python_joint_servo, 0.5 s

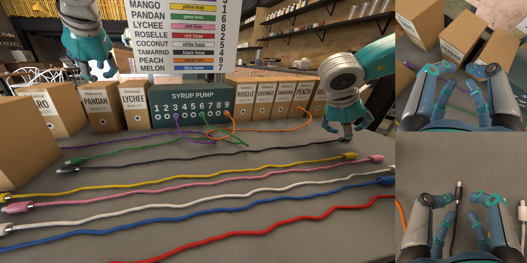R joints 56 87 -82 107 -125 87 92, 369 -597 54, -5 -64 -77, -66 60 -46, 32, tips 0 -23 123, 23 0 123, 0 23 123, -23 0 123. L joints 105 29 -97 83 -122 72 68, 629 75 219, 73 17 -66, 67 -38 64, 25, tips 0 19 123, 19 0 123, 0 -19 123, -20 0 124. Torso joints 447. Base. Head -20 27. Camera 162 -32 248, 83 -31 -46, -35 -94 0
right.servo_j([0.986, 1.523, -1.435, 1.865, -2.177, 1.516, 1.613])
right.gripper.move(0.032)
right.move_thumb(0.000, -0.023, 0.123)
right.move_index(0.023, 0.000, 0.123)
right.move_middle(0.000, 0.023, 0.123)
right.move_ring(-0.023, 0.000, 0.123)
left.servo_j([1.830, 0.505, -1.696, 1.446, -2.121, 1.260, 1.184])
left.gripper.move(0.025)
left.move_thumb(0.000, 0.019, 0.123)
left.move_index(0.019, 0.000, 0.123)
left.move_middle(0.000, -0.019, 0.123)
left.move_ring(-0.020, 0.000, 0.124)
torso.move(0.447)
base.move(0.000, 0.000, 0.000)
head.move(-0.356, 0.478)

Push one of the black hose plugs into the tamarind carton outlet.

right.servo_j([0.938, 1.468, -1.440, 1.686, -2.159, 1.450, 1.597])
left.move_middle(0.000, -0.020, 0.124)
left.move_ring(-0.019, 0.000, 0.124)
